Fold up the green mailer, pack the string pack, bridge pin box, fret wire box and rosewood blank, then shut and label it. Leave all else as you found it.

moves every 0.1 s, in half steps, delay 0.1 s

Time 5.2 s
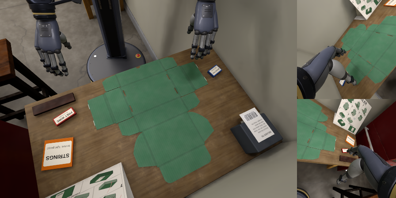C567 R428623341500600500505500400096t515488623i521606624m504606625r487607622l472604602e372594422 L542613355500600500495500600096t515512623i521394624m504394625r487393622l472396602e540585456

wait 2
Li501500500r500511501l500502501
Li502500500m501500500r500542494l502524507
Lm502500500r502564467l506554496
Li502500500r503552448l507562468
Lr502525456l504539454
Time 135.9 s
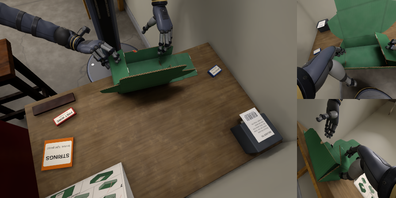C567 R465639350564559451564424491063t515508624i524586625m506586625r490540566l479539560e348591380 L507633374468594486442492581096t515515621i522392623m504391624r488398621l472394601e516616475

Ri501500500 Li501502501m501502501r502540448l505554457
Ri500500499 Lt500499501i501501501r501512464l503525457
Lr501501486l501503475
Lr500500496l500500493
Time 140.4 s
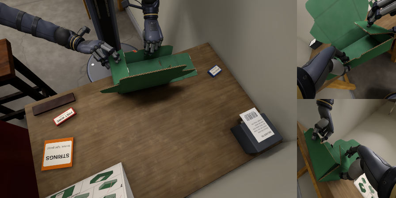C567 R465639350564559451564424491063t515508624i524586625m506586625r490540566l479539560e348591380 L502648373490598484473513595003t515464624i524446626m506446625r490460566l479461560e521613481

Lt501488496i498505498m499505497r500500498l500500498
Ri500499501 Lt503474488i497511494m499511493r500500497l501500497
Lt505464480i496517491m498516489
Lt505466481r500500497l501499497
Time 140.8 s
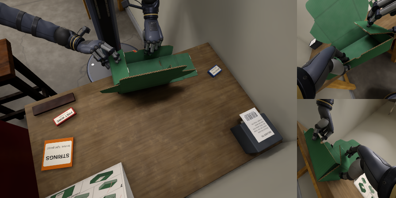C567 R465639350564559451564424491063t515508624i524586625m506586625r490540566l479539560e348591380 L502648373490598484473513595000t515461623i523449625m507448625r490460564l479461558e521613481

Ri500499500 Lt505466481i496517491m497517490r500500497
Lt505467482i498518491l500500498
Li497518491r500500497l500500498
R501500497500496500500 L496500501504494502500
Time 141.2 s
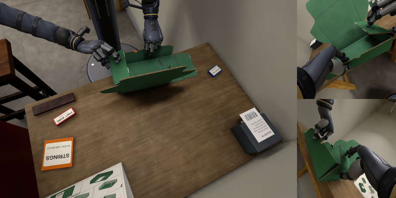C567 R465639350564559451564424491063t515508624i524586626m506586625r490540566l479539560e348591380 L502648372490598483473513595000t515460623i522449625m507449624r490460561l479460555e521613481

R501500494501494502500 L492500503507490503500r500499497l500499498
R500500493501492502500 L491498504508488502500e482506491
R499500496499492503500 L491498504508488502500i495516492r500499498l500499498
R499500496499494503500 L491500504507488503500
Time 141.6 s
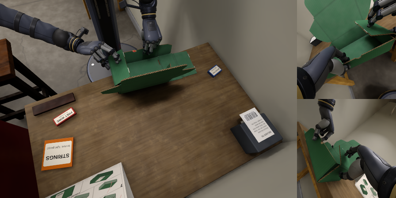C567 R465639349566560454565424494063t515508624i524586626m506586625r490540566l479539560e349590378 L500647373490599487466509594000t515461623i524449625m507448625r490459558l479459553e518614480

R499500496501494502500 L491500504507488503500r499499498l500499498
R501500494501492502500 L491500504507488503500
R501500494501492502500 L491500501507490503500
L496500501504494502500m498518489r500498499
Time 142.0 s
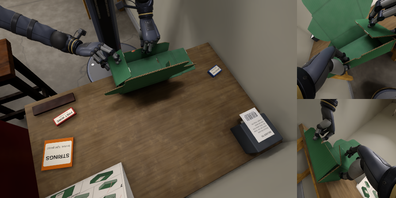C567 R465639348567561458566425497063t515508624i524586626m506586625r490540566l479539560e349588375 L498648374489599491457503590000t515460623i523449625m507448625r490458556l478458551e513616478

Ri500500499
hold
hold
hold
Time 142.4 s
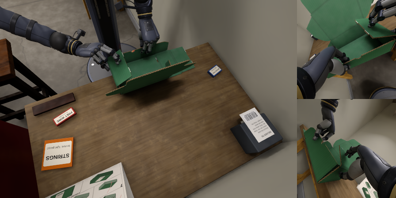C567 R465639348568561459566425497063t515508624i524586625m506586625r490540566l479539560e349587374 L498648374488599492456502590000t514461623i523449625m506448625r490457556l478458551e511616478

R498500504494498499500 L499502503497500499500
R496500508492496498500 L498504504493502497500
R495502511491496497500i500499501 L498504504492504496500
R496500512492496496500 L498504504492504496500
